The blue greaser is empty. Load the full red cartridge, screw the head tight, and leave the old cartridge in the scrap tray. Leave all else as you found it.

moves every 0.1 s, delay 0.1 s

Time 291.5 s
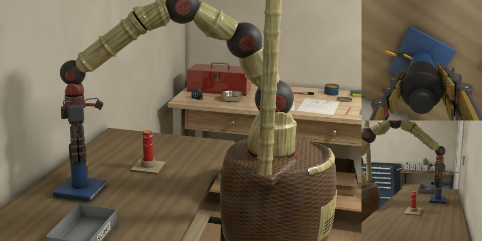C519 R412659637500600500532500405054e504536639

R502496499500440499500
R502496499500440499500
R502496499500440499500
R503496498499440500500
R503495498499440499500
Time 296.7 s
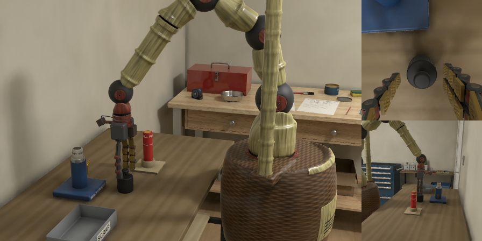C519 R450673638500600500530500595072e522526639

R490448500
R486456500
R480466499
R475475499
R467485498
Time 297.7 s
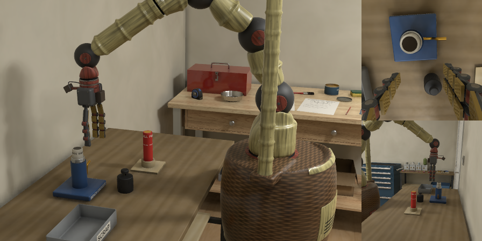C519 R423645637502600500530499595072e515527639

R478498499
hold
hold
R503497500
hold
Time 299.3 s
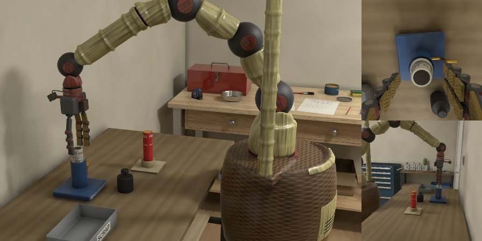C519 R411654637501600500530499595072e504536639

Re494501499
hold
R502498500500500501479
hold
R502500500500500500500
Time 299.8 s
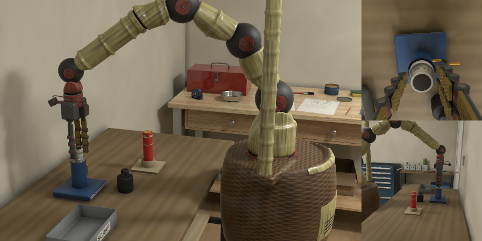C519 R411657637500600500530500595047e503536639

hold
hold
hold
R501489501500500500496
R501476501
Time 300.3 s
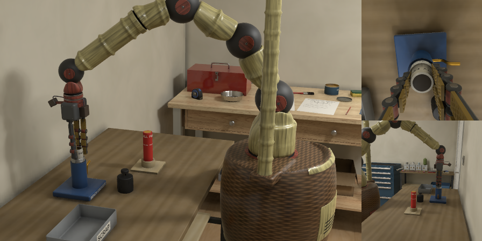C519 R411657637500600500530500595034e503536639

R501459500
R502448500
R501442500
R501443500
R501452500
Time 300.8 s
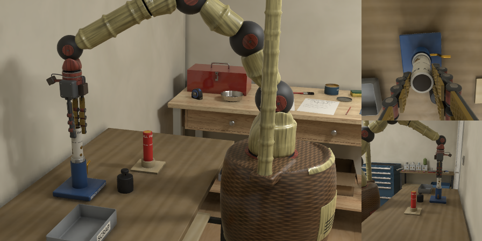C519 R411636637500600500530500595034e510529639

R502463499
R503474494
R504481487
R507490478
R509496471
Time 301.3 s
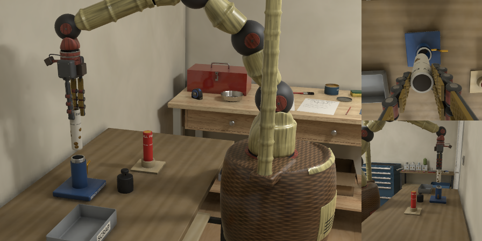C519 R412621633500600500530500595034e514525638

R513503462
R514507454
R515509449
R515510447
R516511447
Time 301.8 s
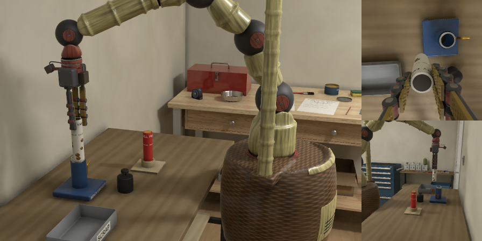C519 R418624612501600501530499595034e517524630

R516511446
R516510447
R515510448
R514510453
R512510459
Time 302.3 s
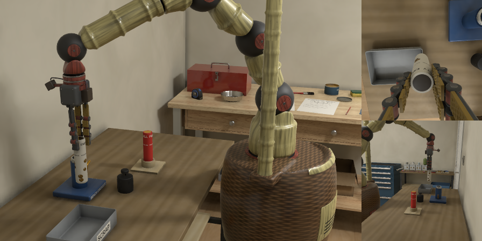C519 R424631585501600501530499595034e518525619

R510511466
R509514472
R508517478
R506518483
R505520489
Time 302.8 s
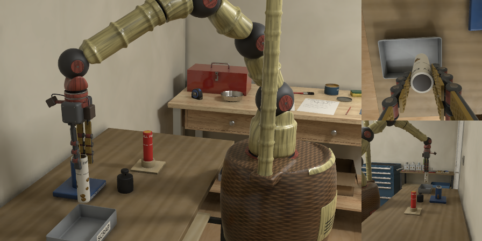C519 R428639569501600501530499595034e517529611

R503520494
R503514499
hold
hold
hold
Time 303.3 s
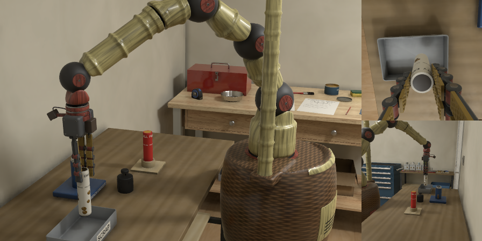C519 R429646567501600500530500595034e515532609

hold
R501498500
hold
R502497500
hold
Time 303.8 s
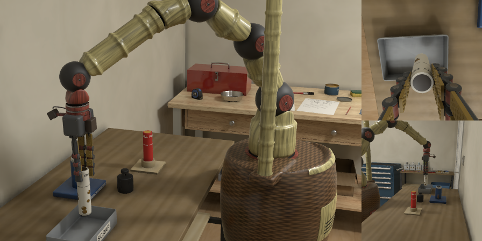C519 R429646567501600500530500595034e515532609

hold
hold
hold
R501511501
R501523501
R502534501
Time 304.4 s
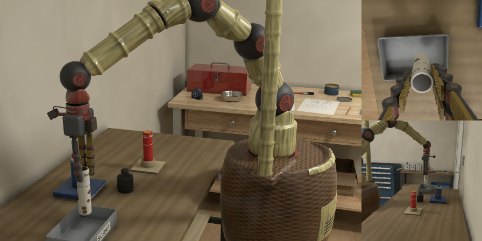C519 R429647567501600500530500595034e515532608

R501532500
R503525500
R502515500500500501522
R502506500
hold
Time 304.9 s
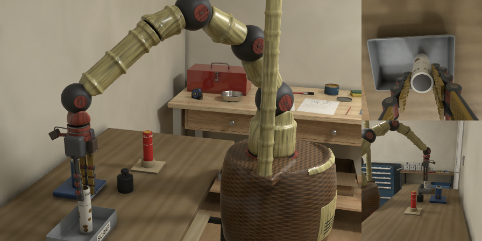C519 R429661567501600500530499595034e510537606

hold
hold
hold
hold
hold
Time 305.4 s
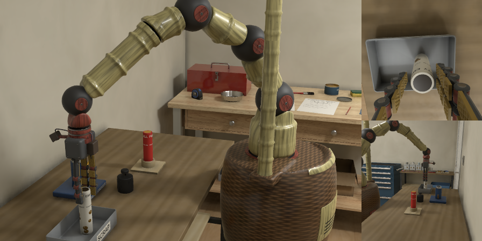C519 R429662567501600500530499595054e510538606

hold
hold
R501483501
R501468501
R502461504
R506469511500501500500
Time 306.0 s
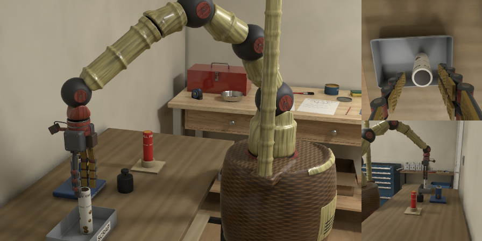C519 R429655567500600500530500595056e512535607

R510480524500503500500
R512487536500504500500
R516493548500505499500
R519496554500505499500
R520498557500506500500
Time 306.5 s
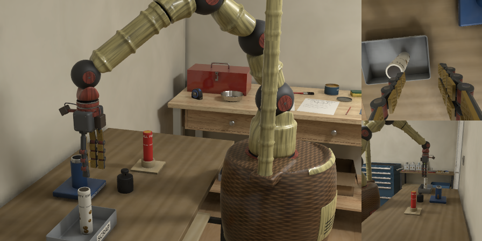C519 R434647583501600500536500593056e519527615

R520498557501506500500
R520498557501506500500
R520499557501505500500
R520498557501505500500
R520497557501505499500
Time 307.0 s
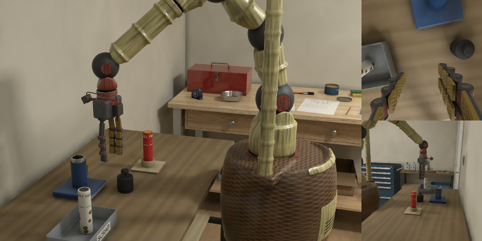C519 R444648612500600499545501589056e529520629

R520498557501506499500
R519499557501506500500
R519498557501506500500
R519498557501505500500
R519498557501505500500
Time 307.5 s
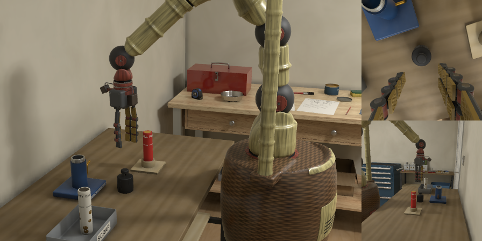C519 R453647640500600499554501584056e537516640

R520499557501505499500
R519498557501506499500
R520499558501506500500
R519498558501506500500
R519498556501505500500
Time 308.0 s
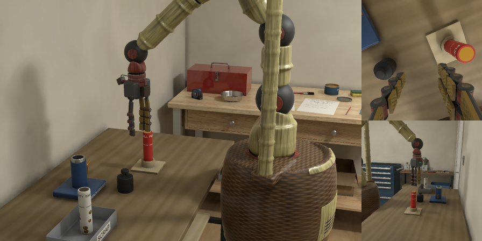C519 R463648669500600499561501579056e543514649

R516498549501504500500
R514498540502504500500
R508498524
hold
hold
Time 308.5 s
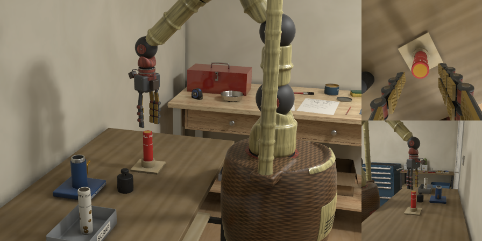C519 R469647689500600500566500575056e545514655

Re492499502
hold
hold
hold
hold
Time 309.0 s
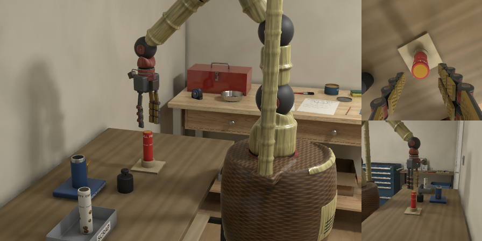C519 R469647688500600500566500575056e545513656

R501514499
R501529499500500500494
R502535499
R501526500
R502513500
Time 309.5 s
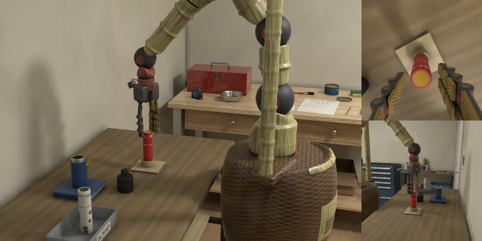C519 R468658688501600500566499575056e539517658

R503504499
R502498500
R501498500500500500481
hold
R501500500
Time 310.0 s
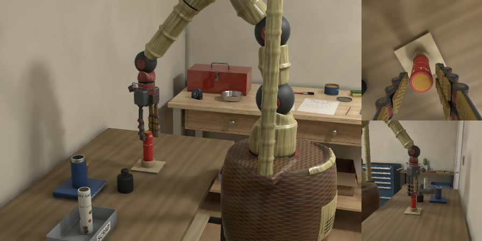C519 R469661688500600500566499575044e538518658

hold
hold
hold
R502488500499500500496
R502475501
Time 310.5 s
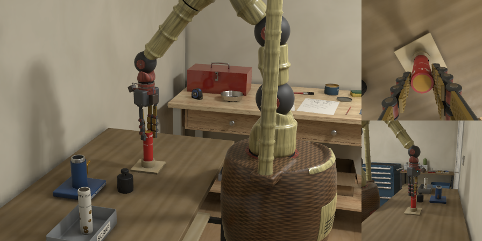C519 R469661688501600501566499575034e537518658

R500456501
R501446499
R496442496
R492446493
R485456487
